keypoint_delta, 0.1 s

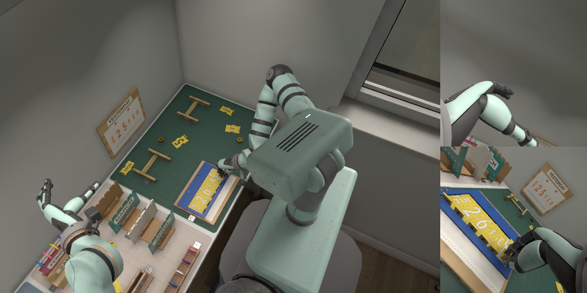R 16 1152 635, -4 100 1, -90 -4 44, 0, tips 13 33 104, 20 45 105, 5 44 105. L -304 609 311, 1 28 96, 100 1 -1, 81, tips 13 10 103, 18 -89 104, 3 -89 105. Base. Camera 1196, 0 83 55, 100 0 0

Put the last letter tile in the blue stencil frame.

R494503498509499497501500501t499507498i499496499m501496499 L500500500 B500500500
